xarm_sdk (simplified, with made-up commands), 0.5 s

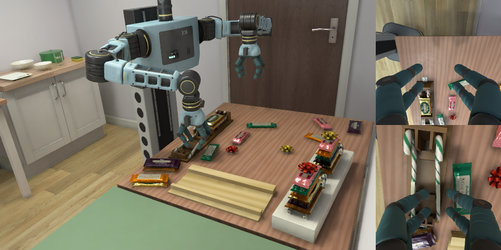R 482 -277 43, -5 7 -100, 93 38 -2, 27, tips 18 -22 131, 19 21 131, -19 21 131, -19 -21 131. L 403 140 170, 0 0 -100, 97 24 0, 53, tips 18 34 131, 19 -35 131, -19 -35 131, -19 34 131. Base. Camera 1193 -928 544, -69 60 -41, 68 72 -8
right.set_servo_cartesian([481.6, -276.6, 43.1, -178.8, -4.9, 112.0])
right.set_gripper_position(208)
right.move_thumb(18.5, -22.4, 130.5)
right.move_index(18.6, 21.2, 130.7)
right.move_middle(-18.6, 21.4, 131.0)
right.move_ring(-18.6, -21.3, 130.6)
left.set_servo_cartesian([403.1, 140.4, 169.8, 179.9, 0.3, 104.0])
left.set_gripper_position(401)
left.move_thumb(18.5, 34.4, 130.8)
left.move_index(18.6, -34.5, 131.0)
left.move_middle(-18.6, -34.8, 131.0)
left.move_ring(-18.6, 34.5, 130.7)
base.move(0.0, 0.0, 0.0)

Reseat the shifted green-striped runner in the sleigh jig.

right.set_servo_cartesian([481.1, -275.8, 25.4, -178.8, -4.8, 112.0])
right.set_gripper_position(130)
right.move_thumb(18.5, -17.7, 130.6)
right.move_index(18.6, 16.4, 130.7)
right.move_middle(-18.6, 16.6, 130.9)
right.move_ring(-18.6, -16.6, 130.6)
left.set_servo_cartesian([403.1, 140.5, 169.7, 179.9, 0.3, 104.0])
left.set_gripper_position(405)
left.move_thumb(18.5, 34.2, 130.8)
left.move_index(18.6, -34.7, 131.1)
left.move_middle(-18.6, -35.5, 131.0)
left.move_ring(-18.6, 35.1, 130.7)
base.move(0.0, -0.1, 0.0)
